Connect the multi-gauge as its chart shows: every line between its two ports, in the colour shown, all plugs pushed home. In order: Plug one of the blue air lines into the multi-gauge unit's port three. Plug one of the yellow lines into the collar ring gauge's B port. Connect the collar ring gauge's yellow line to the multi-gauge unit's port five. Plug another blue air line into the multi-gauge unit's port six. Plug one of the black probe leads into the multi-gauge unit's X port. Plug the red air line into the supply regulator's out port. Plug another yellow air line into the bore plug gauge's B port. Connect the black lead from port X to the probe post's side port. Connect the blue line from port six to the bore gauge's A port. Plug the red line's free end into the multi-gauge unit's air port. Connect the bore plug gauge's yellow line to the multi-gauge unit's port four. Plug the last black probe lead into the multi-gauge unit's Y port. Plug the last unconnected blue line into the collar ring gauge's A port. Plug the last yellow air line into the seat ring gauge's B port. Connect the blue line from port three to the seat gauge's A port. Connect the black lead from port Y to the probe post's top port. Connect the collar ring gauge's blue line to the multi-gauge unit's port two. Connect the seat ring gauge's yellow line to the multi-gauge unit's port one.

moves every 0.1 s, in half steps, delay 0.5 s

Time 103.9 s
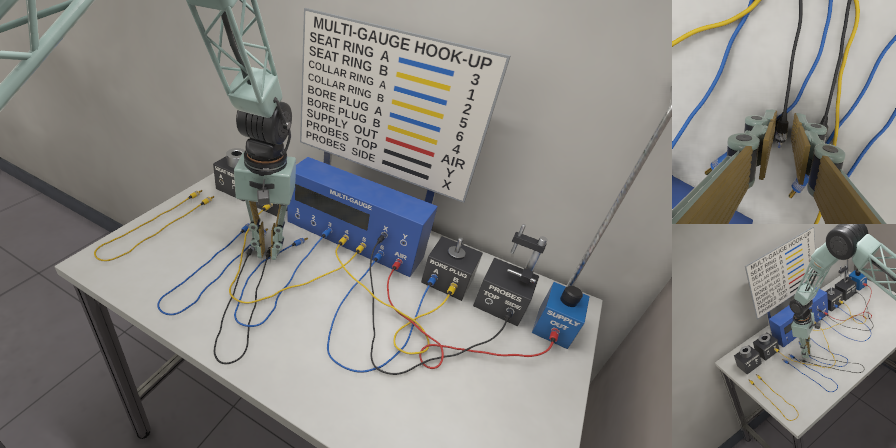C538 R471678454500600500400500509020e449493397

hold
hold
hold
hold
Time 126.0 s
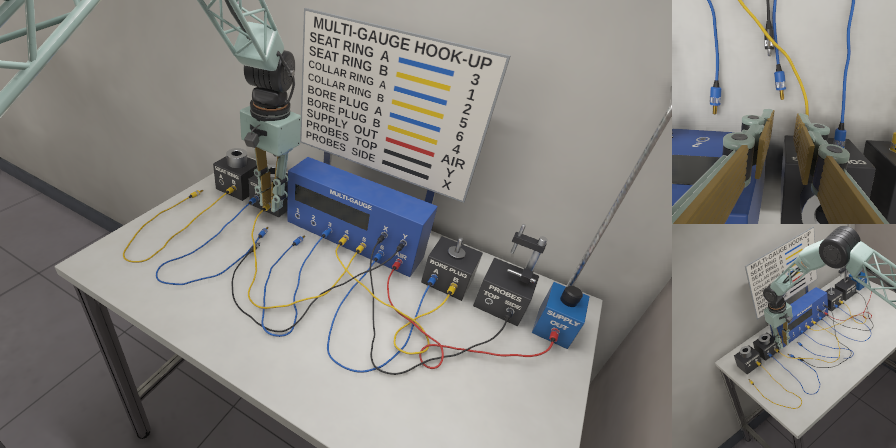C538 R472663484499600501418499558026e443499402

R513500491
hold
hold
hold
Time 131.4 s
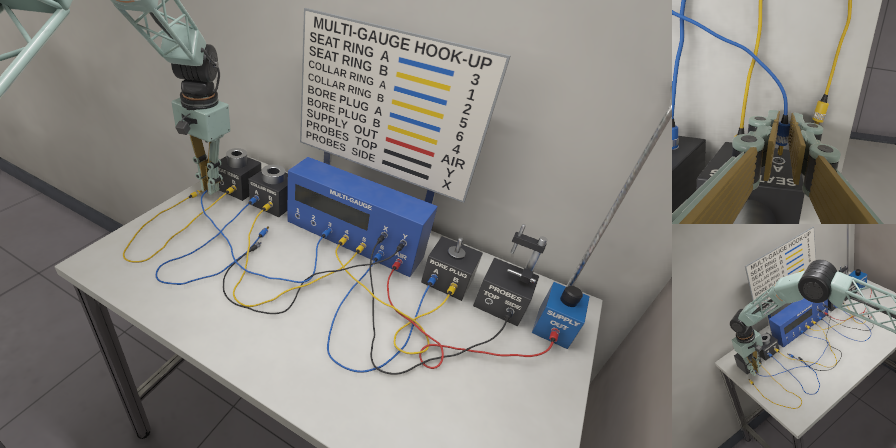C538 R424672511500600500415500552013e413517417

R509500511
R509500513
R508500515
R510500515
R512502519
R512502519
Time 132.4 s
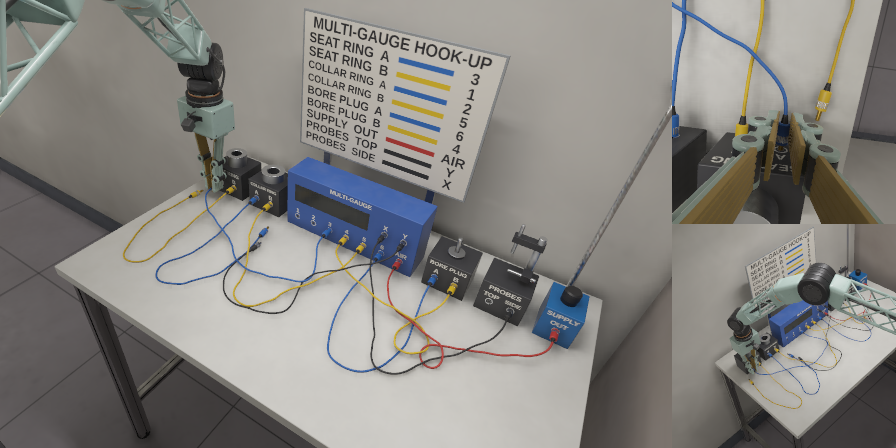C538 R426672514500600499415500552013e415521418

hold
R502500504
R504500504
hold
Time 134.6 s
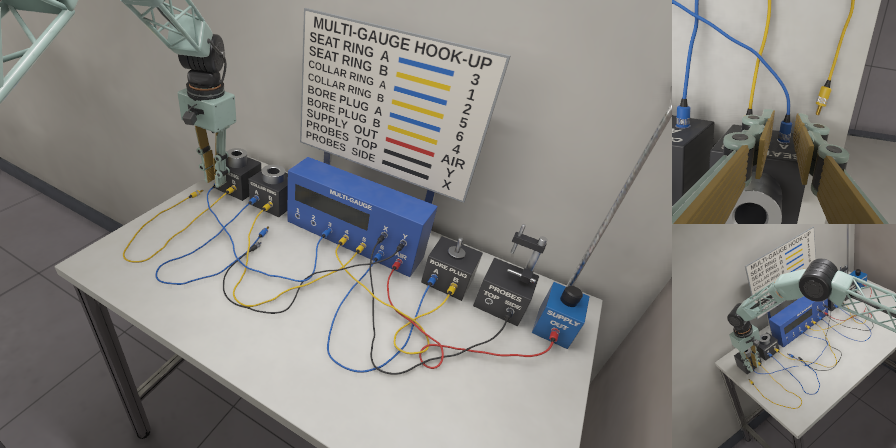C538 R428666513500600500414500550026e416514416

R569500409
R566500413
R564500415
R552500431
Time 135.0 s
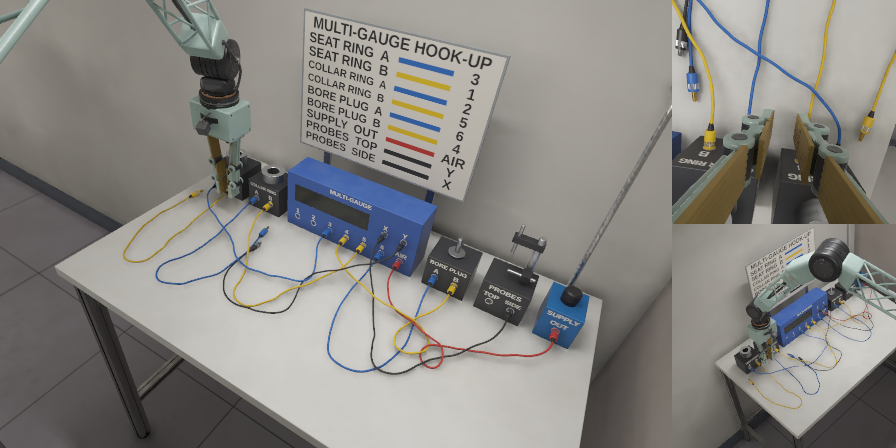C538 R442663494500600502413499549026e425499407

R538500452
R519500474
hold
R500502502
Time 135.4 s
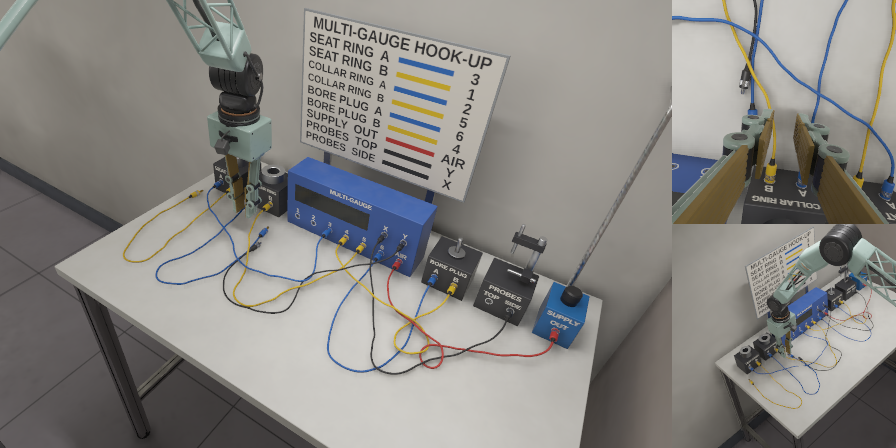C538 R456663474499600502413498549026e435489399

hold
hold
hold
R503516506500510498493
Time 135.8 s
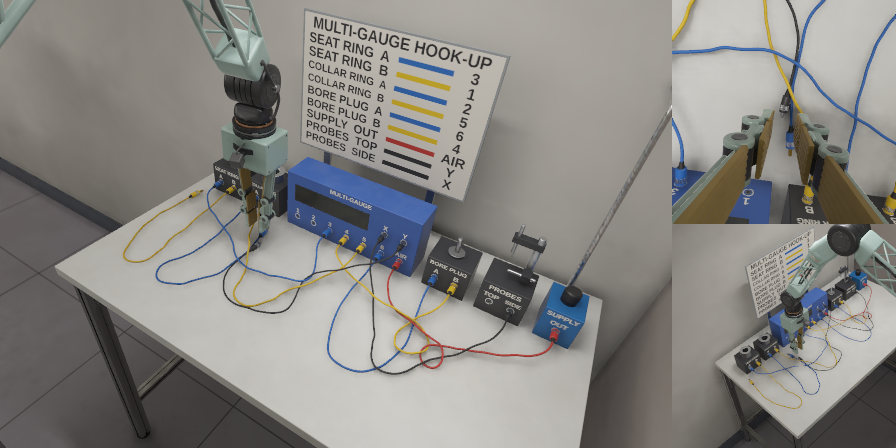C538 R465663463499600501413498549026e442485394

R509532511500518500500
R507546511500516500500
R505546507500510500500
R502540504
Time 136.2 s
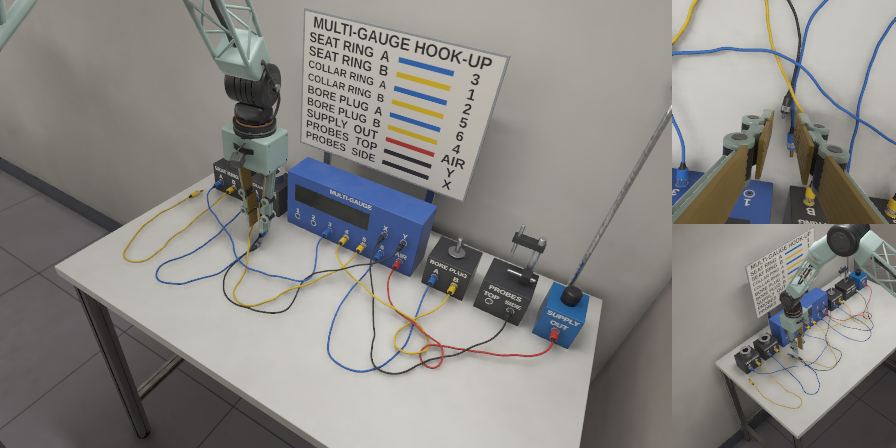C538 R465663463500600500413500549026e441485394

R500528498
R497518494
R493512491
R490508485
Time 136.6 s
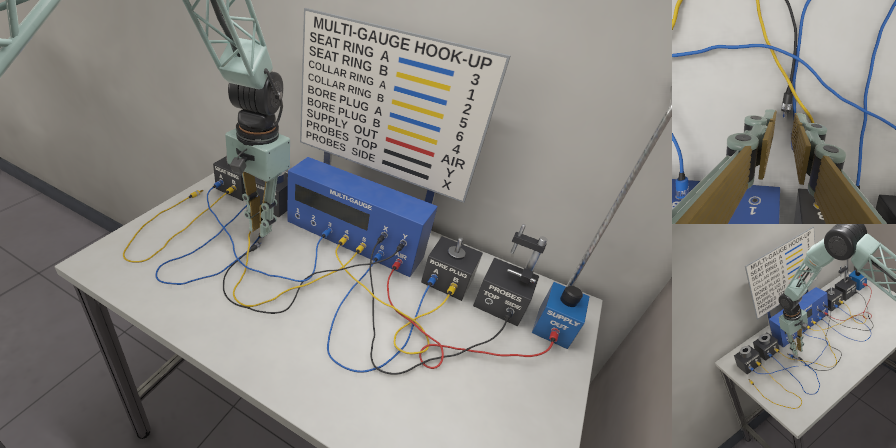C538 R466669464499600499418500557019e443491397

R488504483
R488502483
R488504485
R489506487
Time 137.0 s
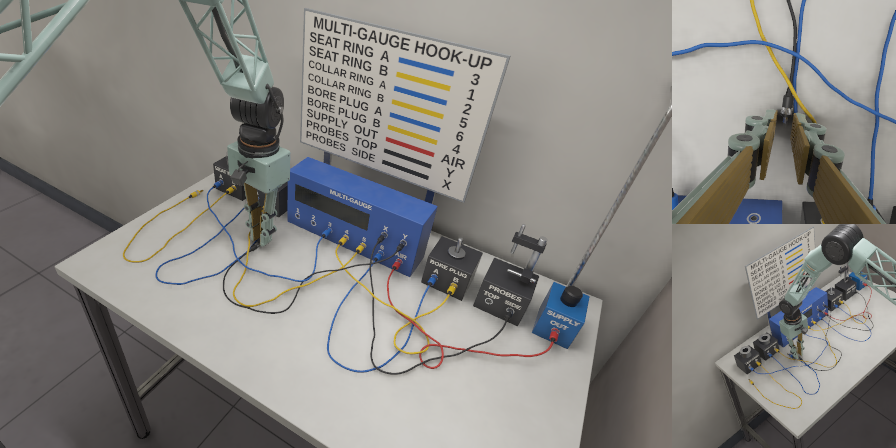C538 R466676464500600499419500559019e444495400

R493508489
hold
R498502498
hold
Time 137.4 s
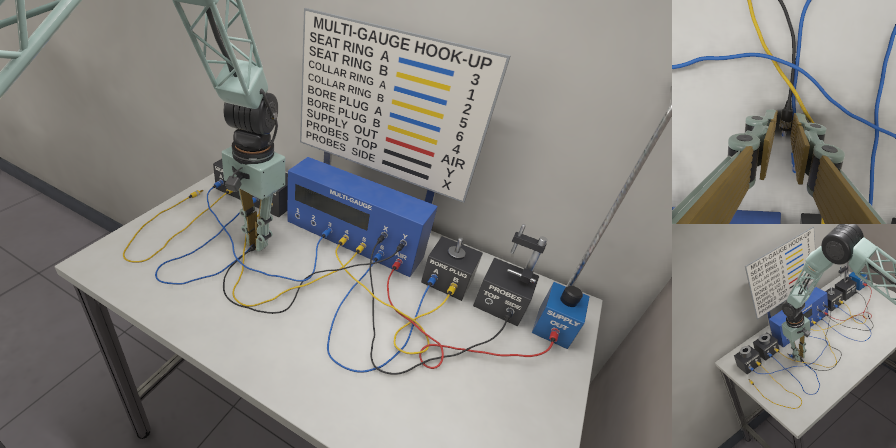C538 R464677461500600500419500559019e442494399

hold
hold
R498502502500500500481
hold
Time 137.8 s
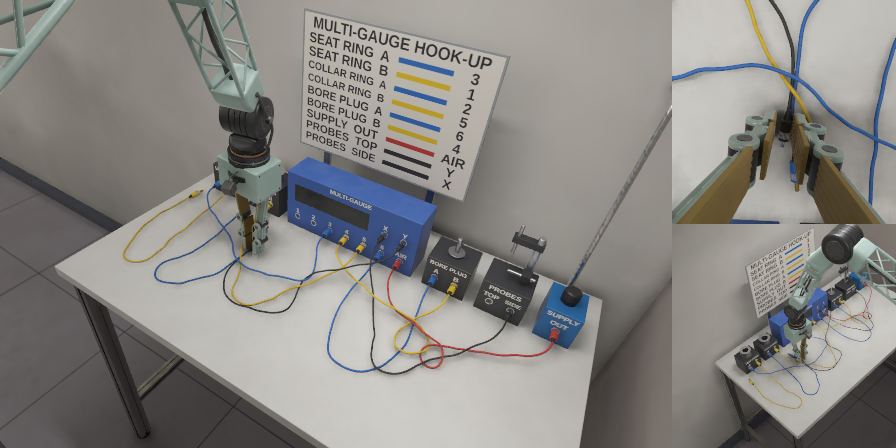C538 R462678459500600500419500559019e442493399

hold
hold
hold
R500502500
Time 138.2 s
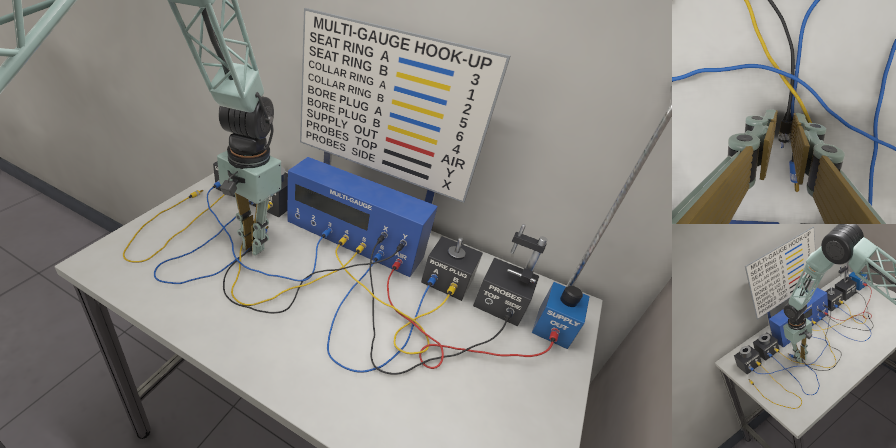C538 R462678459500600500419500559019e442494399

hold
hold
R502482498
R506458497
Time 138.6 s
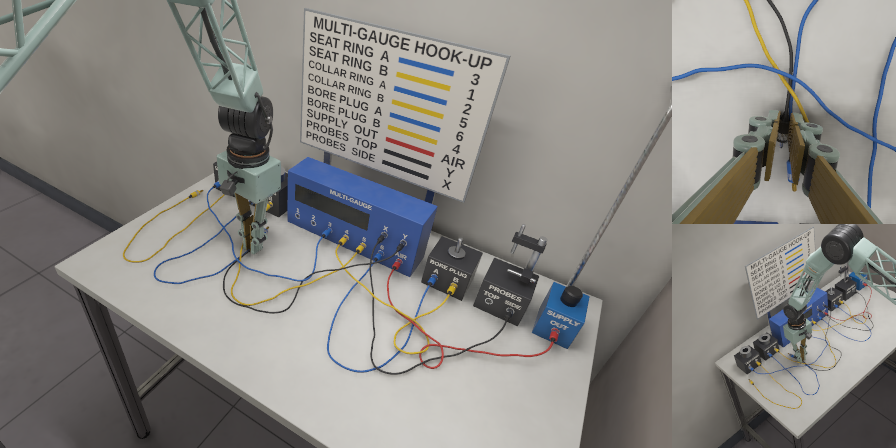C538 R462678459500600500419500559012e442494400

R513426495
R519408494
R529402489498498502500
R544410483
R569440474496498502500
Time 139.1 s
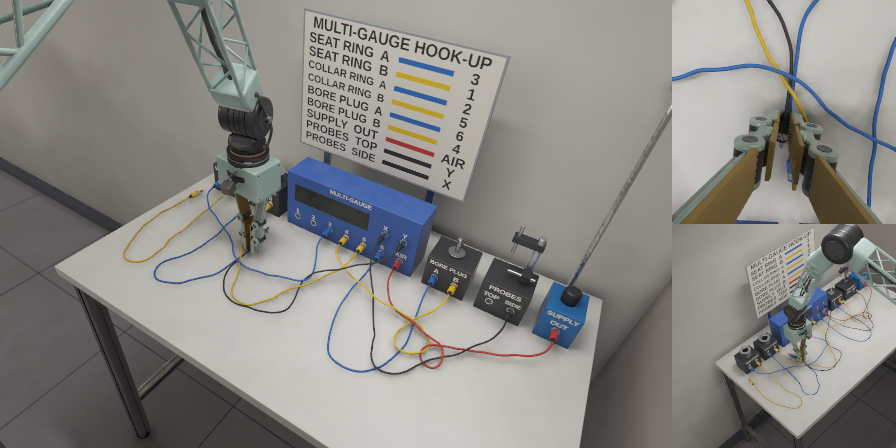C538 R462677459500600500419500559012e442493399

R590472468
R603494463498498500500
R603498459
R603500459
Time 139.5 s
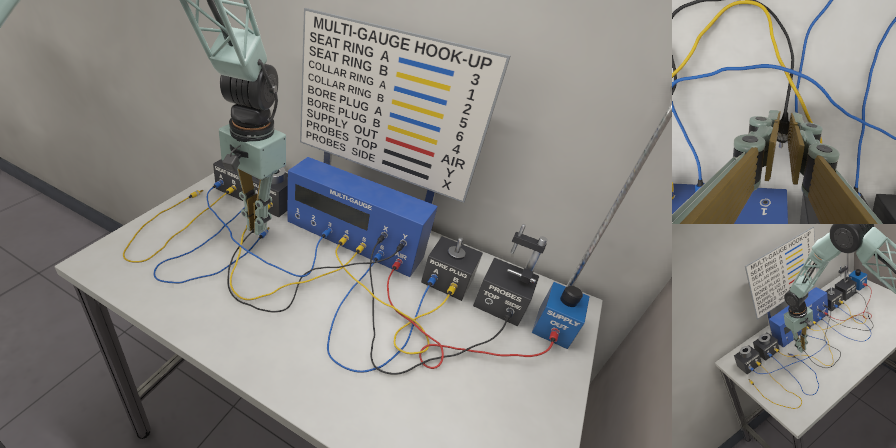C538 R466659457500600501419499558012e442479390

R603502461
R601500461500498496500
R601500461
R599500461
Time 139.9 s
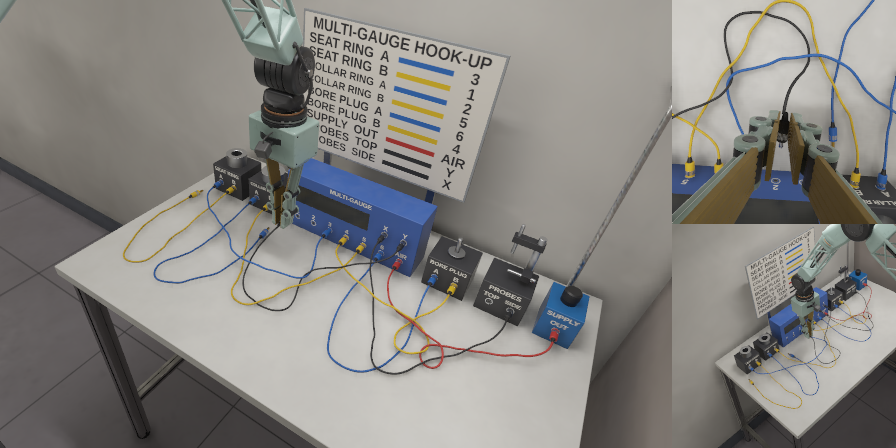C538 R483651450499600500418499557012e452475382

R601502461498498498500
R601500461
R601500461
R599500461
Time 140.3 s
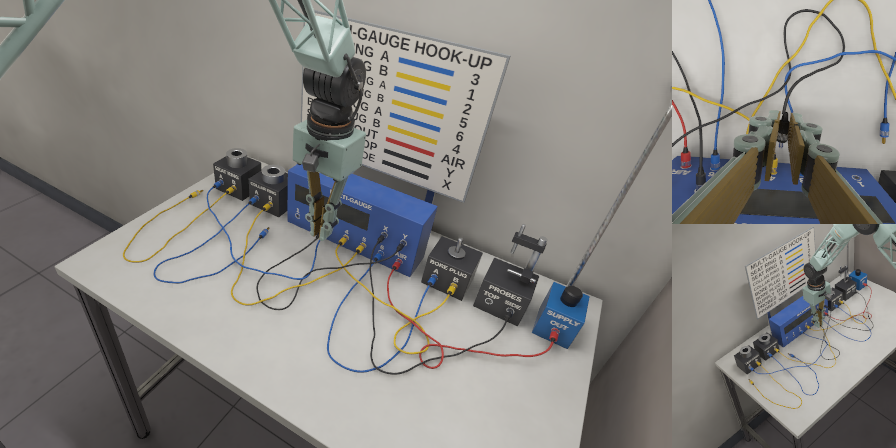C538 R506650442499600500417499556012e466476376

R601502461500498496500
R601502461
R601500461
R601500461
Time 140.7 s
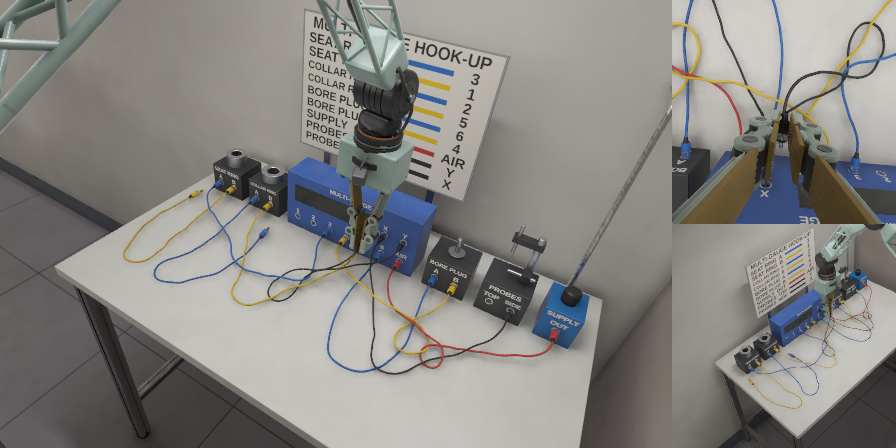C538 R528650433499600500416499555012e479480369

R601502461498498498500
R601500461
R601500461500498496500
R597502463
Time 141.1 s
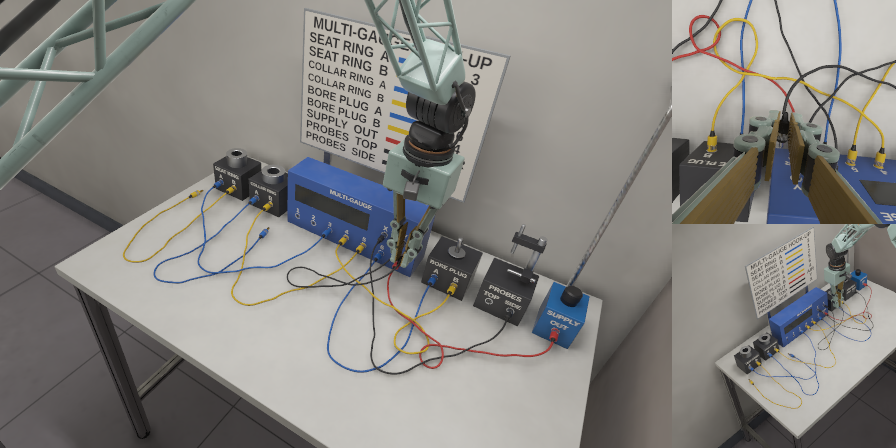C538 R550650424499600500416499554012e491484363

R588506466
R565522477
R539536492
R520548502
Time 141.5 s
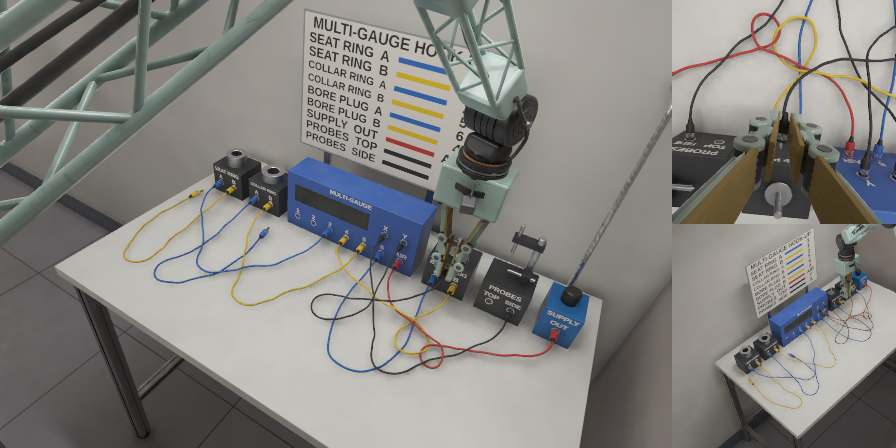C538 R572650415498600499415499553012e503492356

R508550505500498496500
R501552508
R501550508500500498500
R503548506
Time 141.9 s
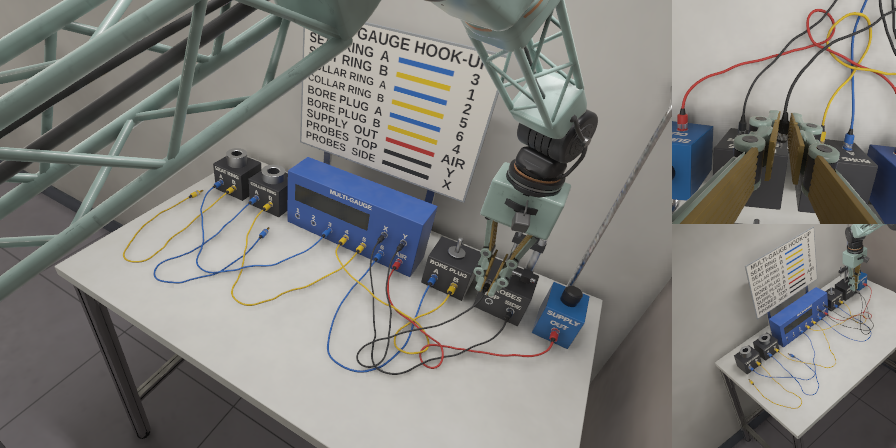C538 R590652408498600500415498553012e514500351

R504540504
R500522502
hold
hold
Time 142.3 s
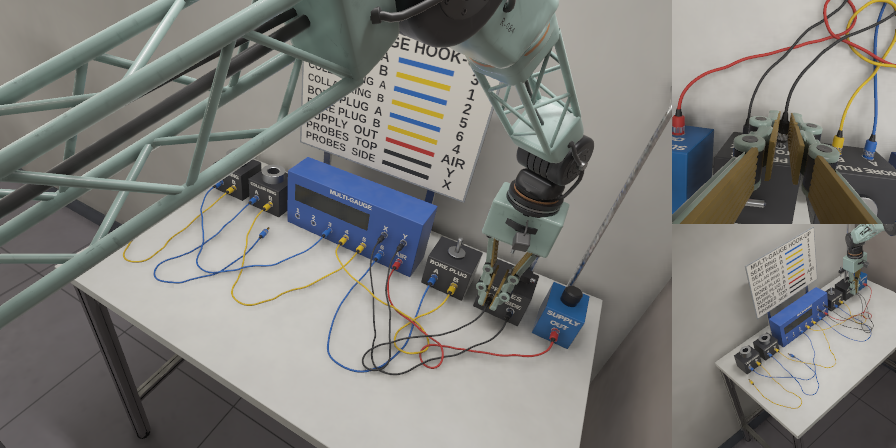C538 R593663408499600500415500552012e517508353

hold
R504502504502500500500
R505500509502500498500
R509500513502500498500
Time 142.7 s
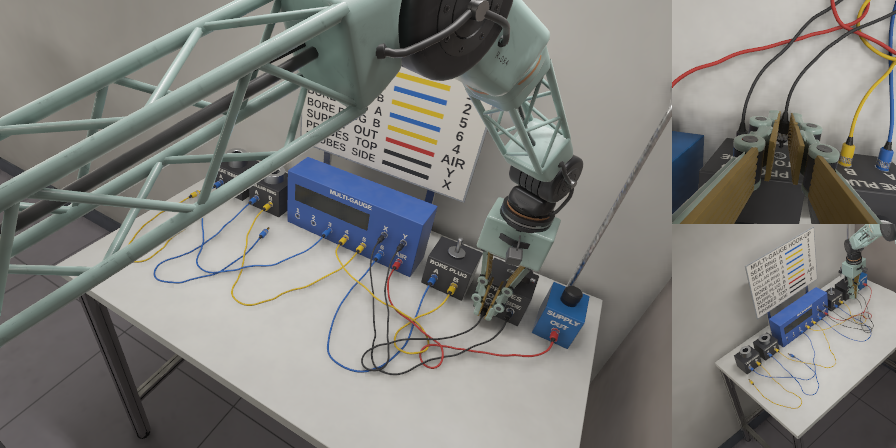C538 R594671409499600499415500552012e519514355

R508500515
R510500515
R510500519
R514500522
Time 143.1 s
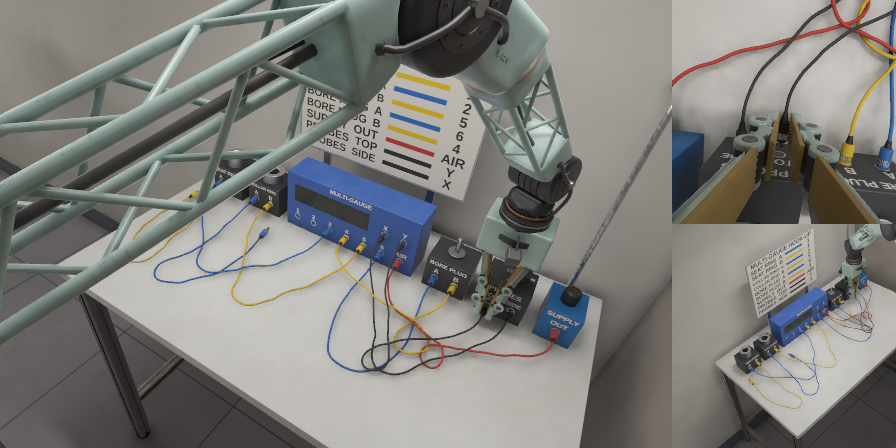C538 R594671410500600500415500552012e519514355

R513500524
R507500511
R504500504
hold
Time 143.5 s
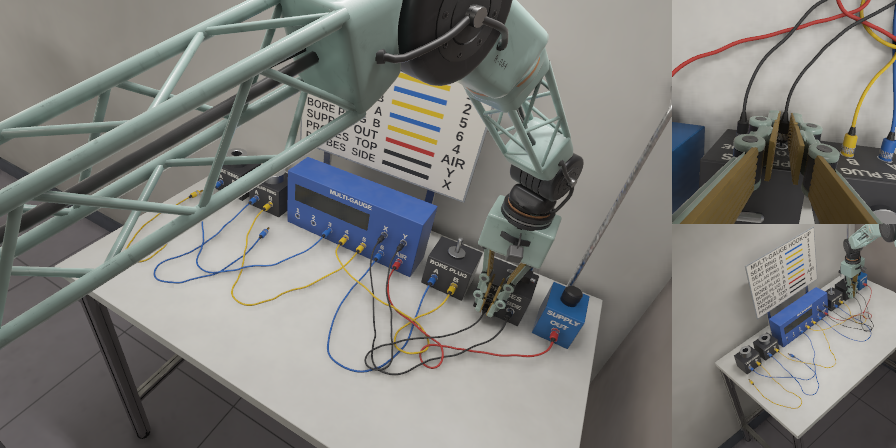C538 R596671412500600500415500552012e519516355

hold
R500500500
hold
R500502502
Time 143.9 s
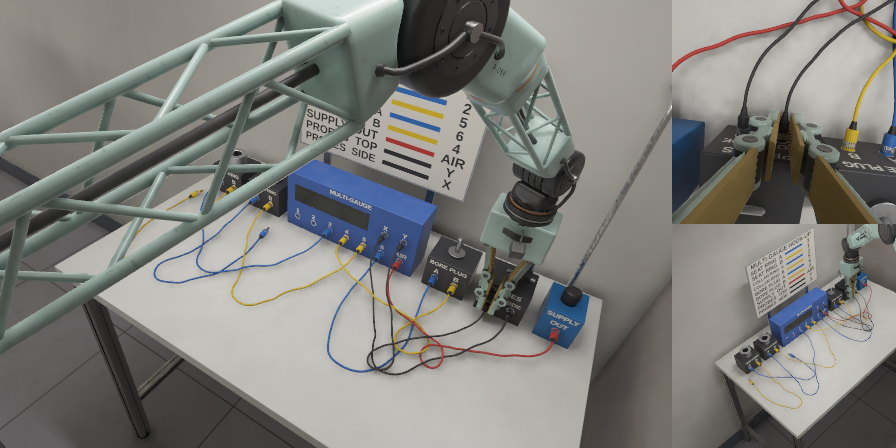C538 R596671413499600500415500552012e519519356

hold
R500500500500500500500
hold
hold
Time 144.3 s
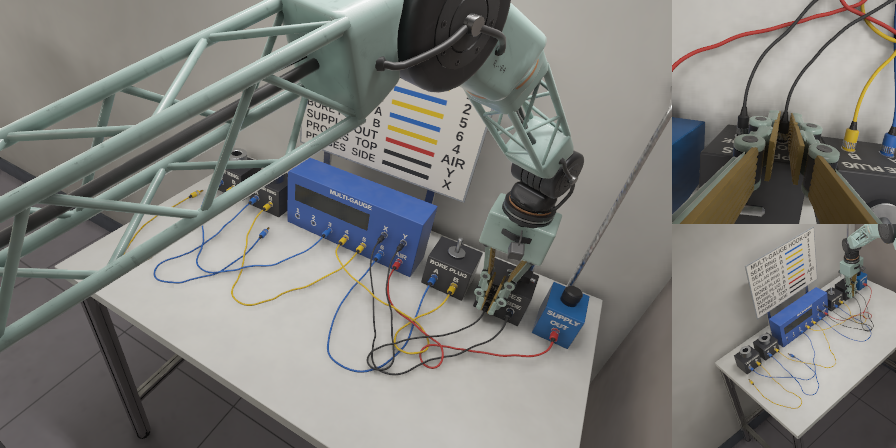C538 R596671413500600500415500552012e519517356

hold
R500500500500500500511
hold
hold
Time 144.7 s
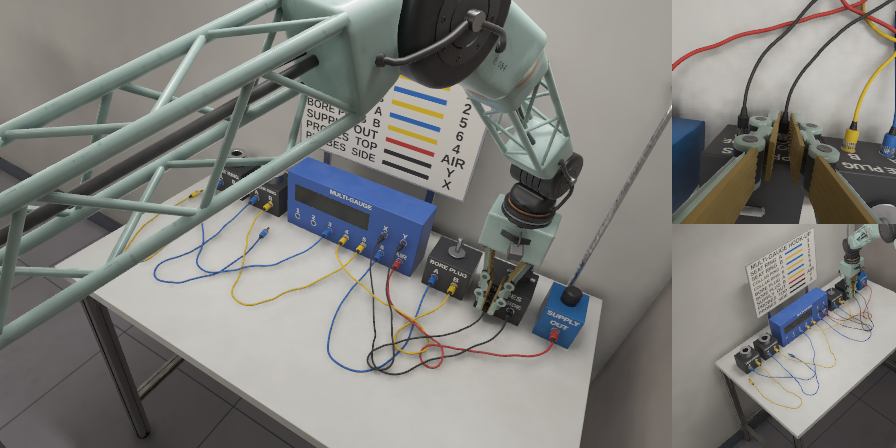C538 R596671413501600501415500552012e519516356

hold
hold
R500488500500498500500
R502466502498496502500
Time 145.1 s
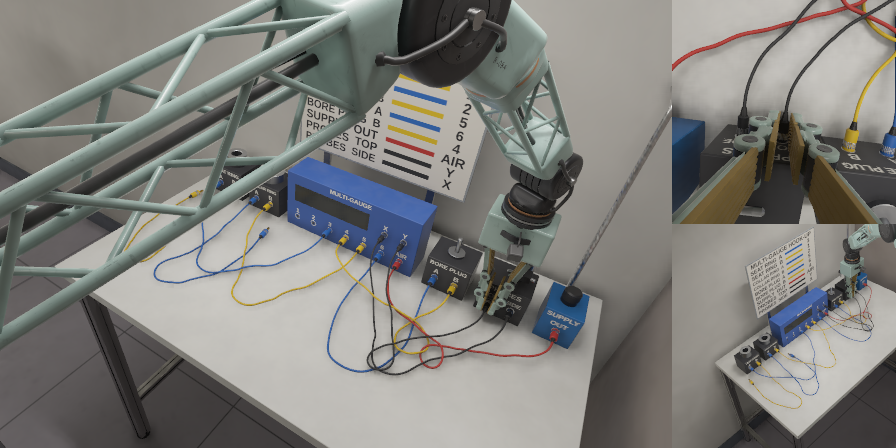C538 R596671413501600501415500552012e519516356

R498436500498494502500
R492412499498492500500
R467416508500494500500
R435442525500496502500
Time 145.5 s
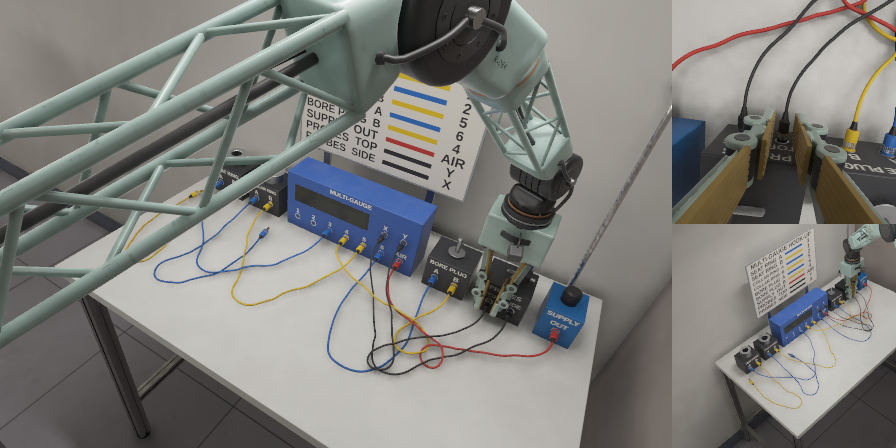C538 R596671413501600502415500552023e519516356

R413474541498496502500
R404490548496496502500
R402498549
R402502549
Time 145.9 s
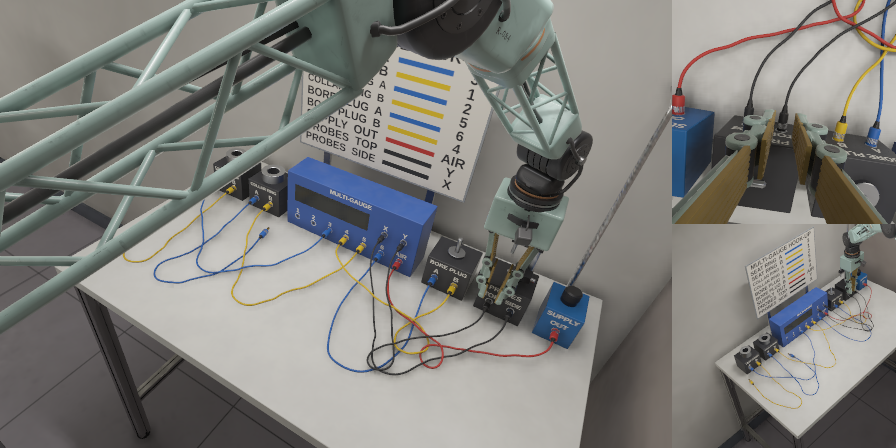C538 R596659413501600501413501549023e516508354

R400500549500498504500
R402500549
R402500547500498504500
R400498547500498502500
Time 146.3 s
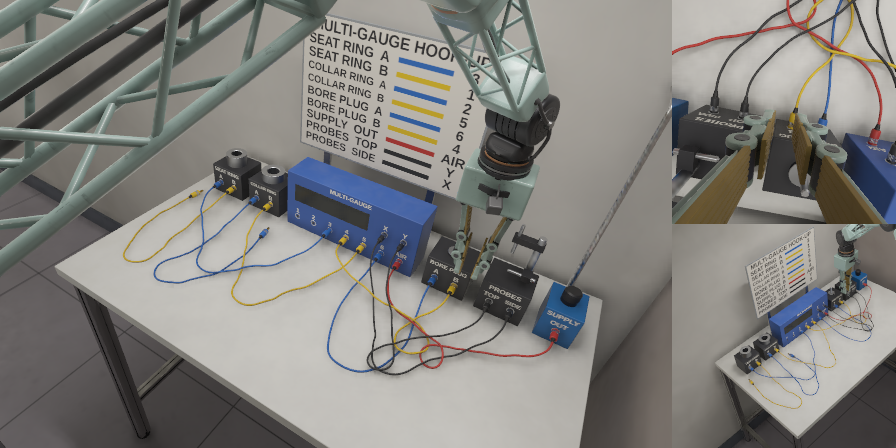C538 R579650421502600501411501546023e505496358

R400500547500498502500
R402502547500498504500
R404500550500498504500
R402500549
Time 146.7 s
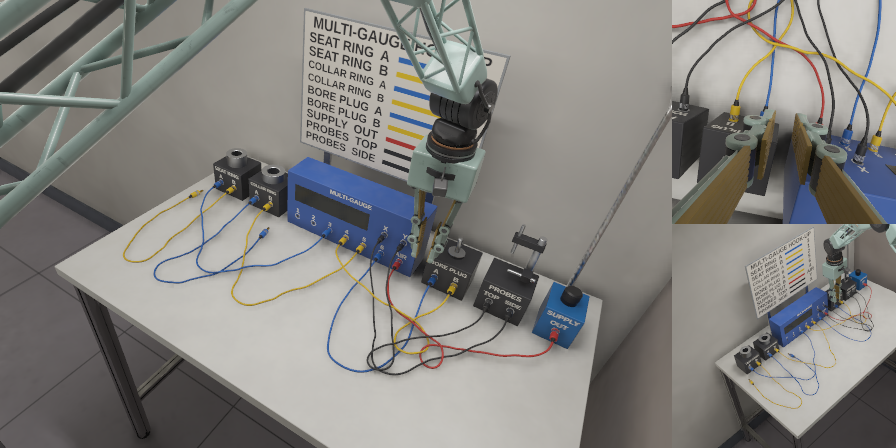C538 R557651432501600500411501545023e493490366

R400500547500496502500
R402500547
R404500550
R402500547
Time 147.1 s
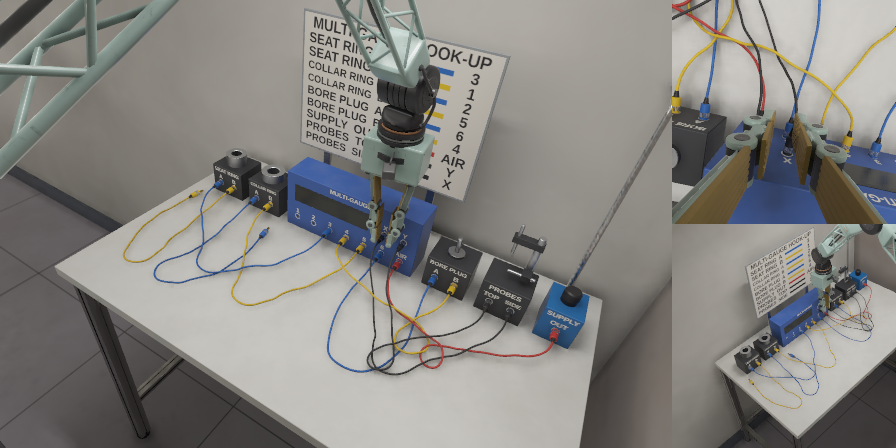C538 R536651442501600500410501544023e481486374

R402500547502498504500
R402500547502496504500
R402504547
R402512547500498502503
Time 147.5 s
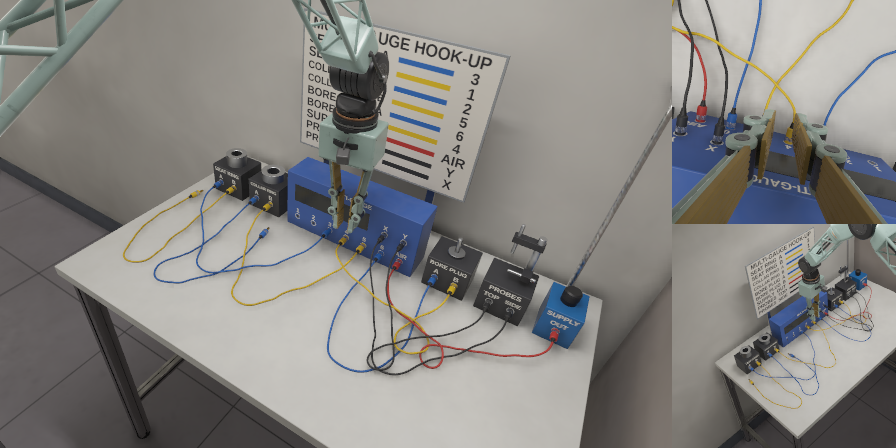C538 R514650453502600500409502542023e468484381

R411528544
R421550537502498502500
R442556530
R462544520502498502500
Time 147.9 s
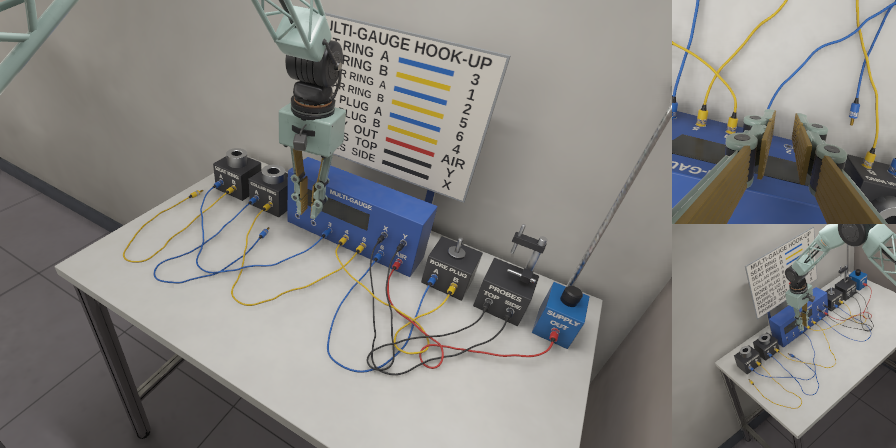C538 R493650464501600500409501541023e455484388

R481526510
R494510503
hold
hold
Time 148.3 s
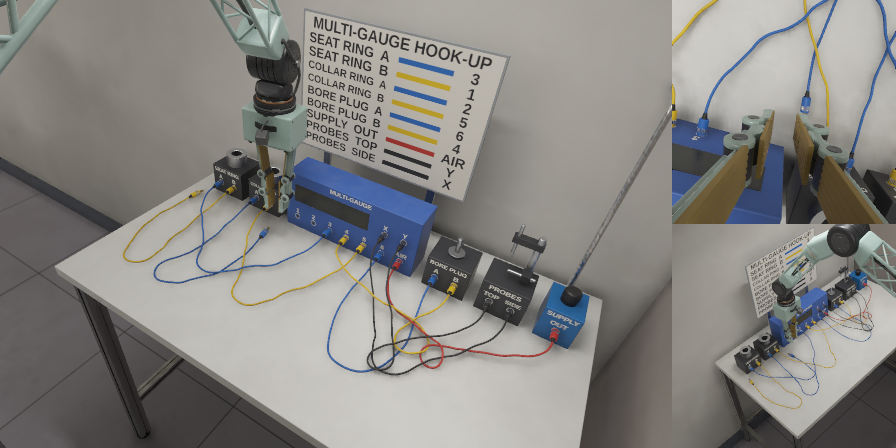C538 R473657473501600499408501540026e444489396

R498504498
R495516487
R491530477
R491544477
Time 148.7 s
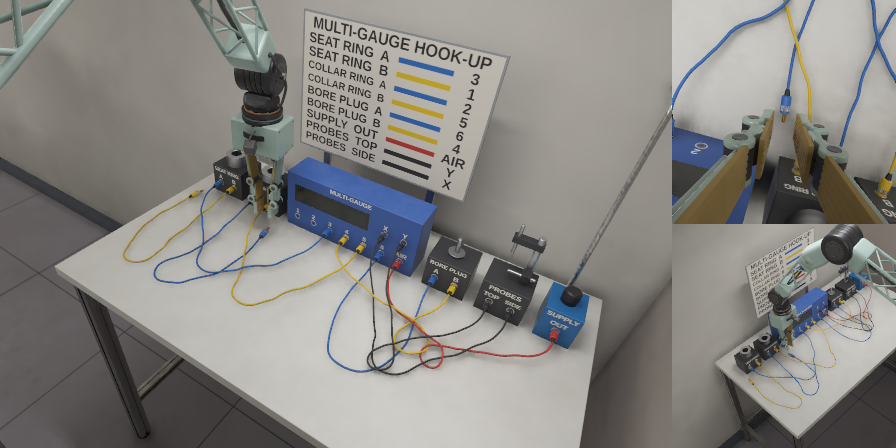C538 R468663477501600499408501539026e441493400

R492552483
R495550491
R498540496
R500526498
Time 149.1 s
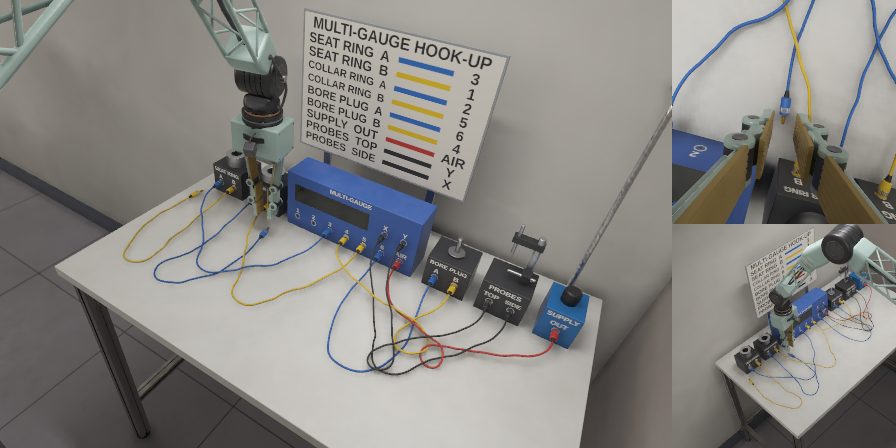C538 R467664475500600500408500539026e441493400

R500516500
R500506500
hold
hold
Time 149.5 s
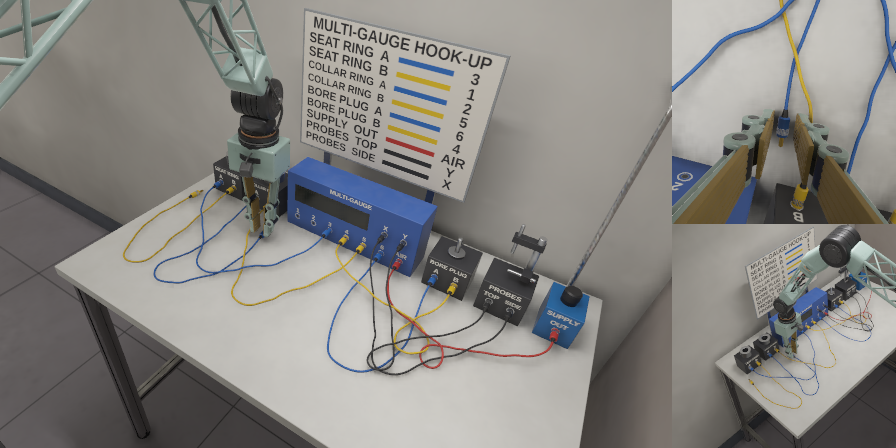C538 R466675472500600500408500539026e442498402

R500500500500500500474
hold
hold
hold
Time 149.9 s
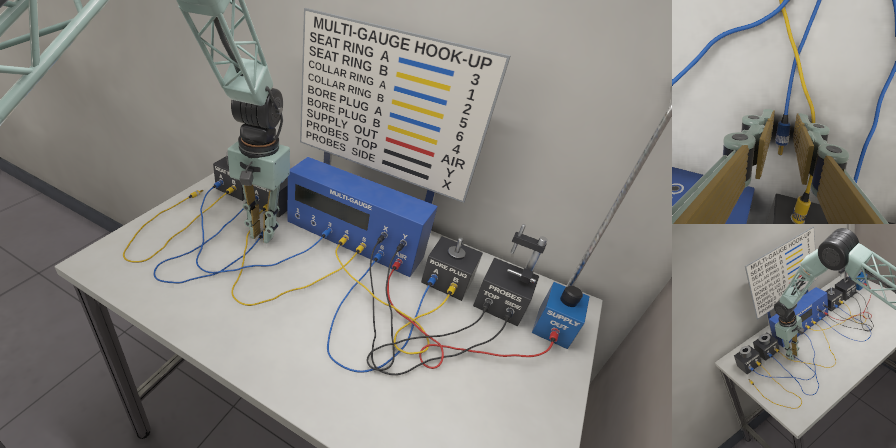C538 R465679471500600500408500539026e443501403

hold
hold
hold
hold
R506480499500502500500
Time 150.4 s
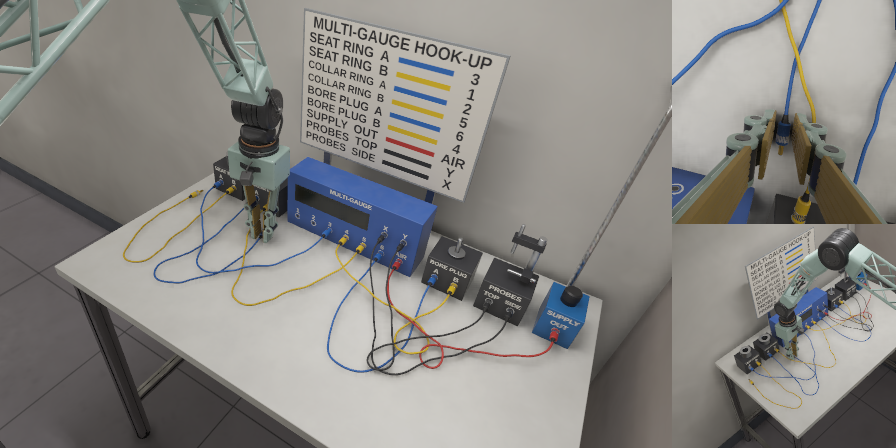C538 R466679471500600500408500539016e443501403

R516460498500506500500
R537440494500510500500
R559440491500512500500
R582456485500512502500
R593482482498512502500
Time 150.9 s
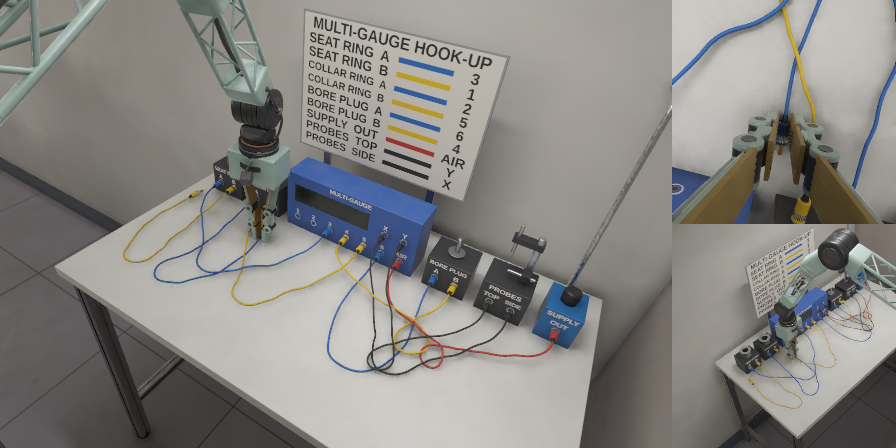C538 R466679471500600500408500539013e443501403

R582510489498510500500
R561524499500506498500
R535532508500504496500
R517532512
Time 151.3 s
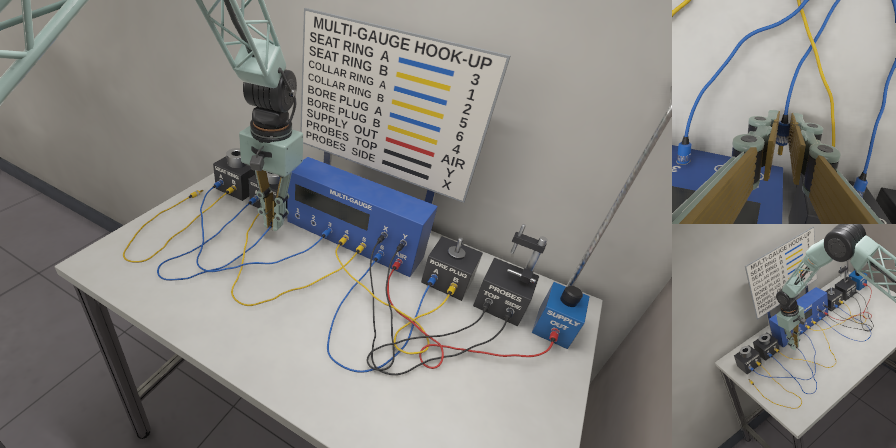C538 R475666470500600501411500546013e446493398

R505522509
hold
R500498500
hold
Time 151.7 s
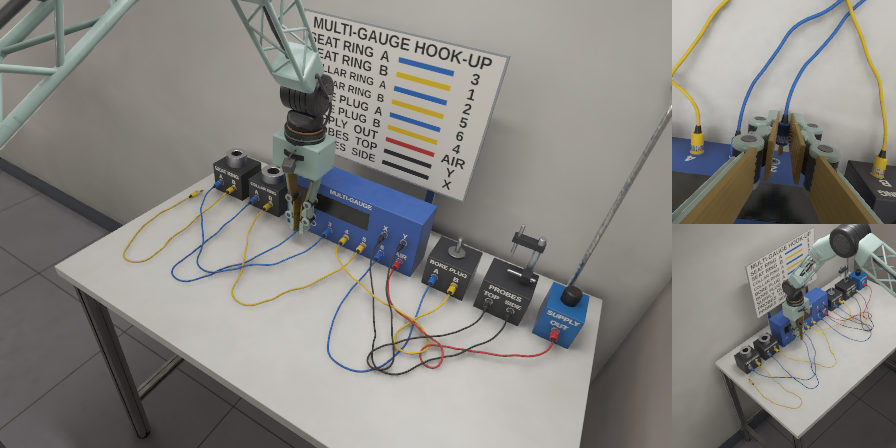C538 R491669468499600500414499551013e457497395

hold
R504498504
R505498509
R507500511
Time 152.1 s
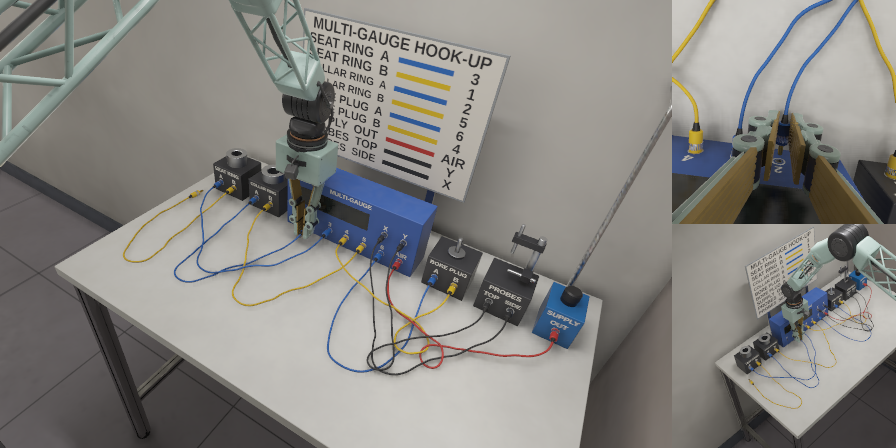C538 R492672469500600500415500552013e458501397

R509502513
R510500515
R510500515
R510500517
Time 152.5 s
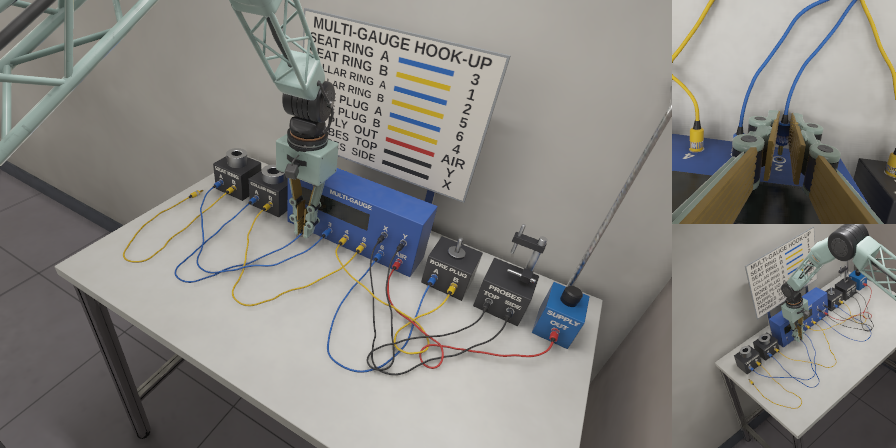C538 R493672470500600500415500552013e458501397

R512500519
R514500522504500498500
R513500524
R507500511
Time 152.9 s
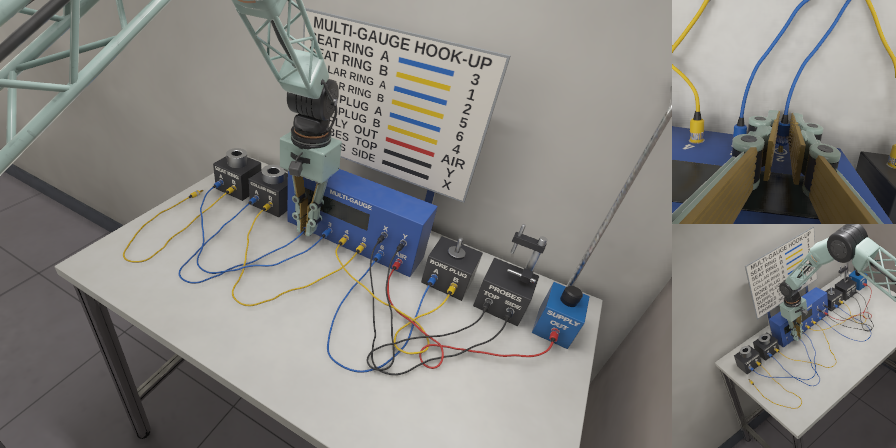C538 R494672472500600499414500552013e459503398

R504500504
R502500504
hold
hold
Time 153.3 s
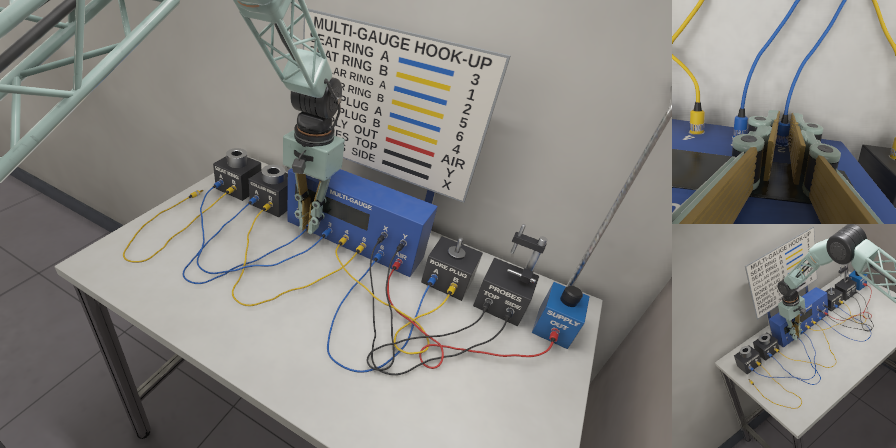C538 R496672474499600498414500552013e460506399

R500500500
hold
hold
hold
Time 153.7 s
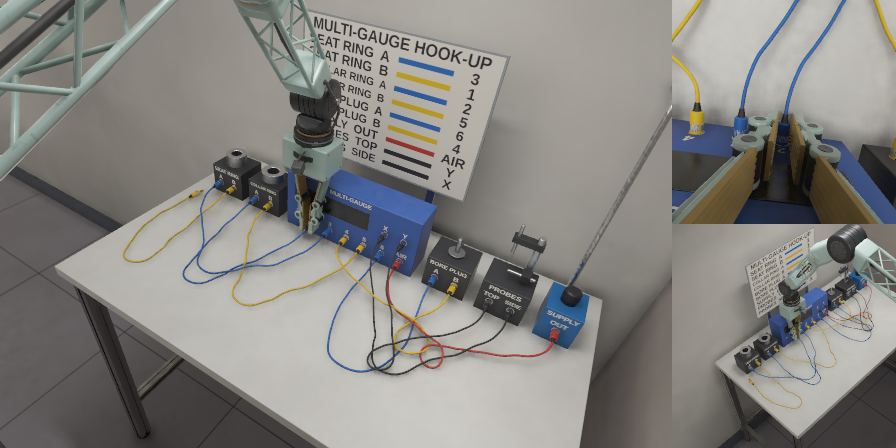C538 R496672474500600500415500552013e460505398

R500500500500500500510
R500500500500500500509
hold
hold
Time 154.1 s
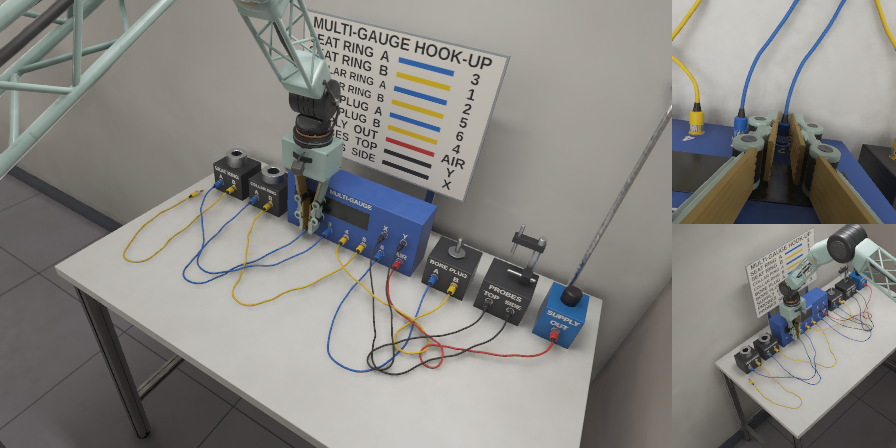C538 R496672474500600500415500552013e460504398

hold
hold
R500494500500502500500
R498476500500506500500
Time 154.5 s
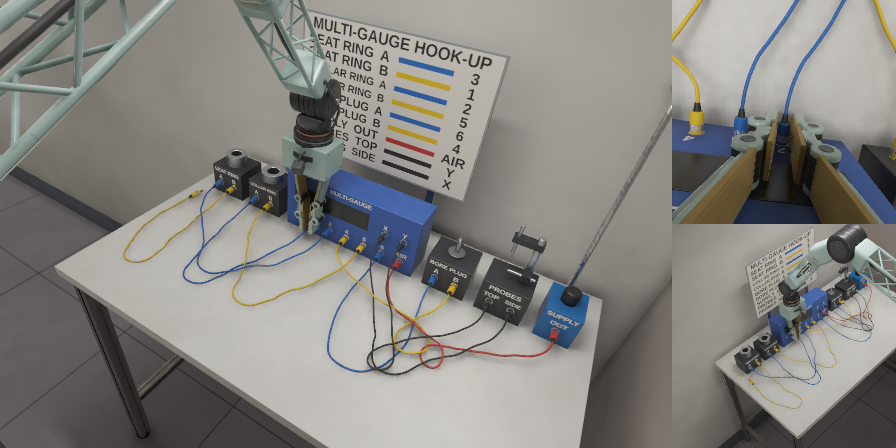C538 R496672474500600500415500552020e460505398

R486460502500508500504
R458458513500508500500
R433470527498506500500
R417484541498504500500
R410496546
